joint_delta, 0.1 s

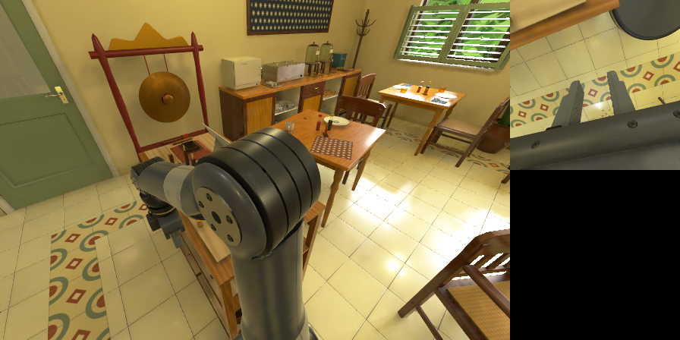R joints -11 15 94 0 70 102, 425 74 225, -1 0 -100, -100 1 1, 33. Torso joints 498. Base. Camera 11 101 719, 65 -48 -59, -59 -80 0

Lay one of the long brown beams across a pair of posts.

B500496505
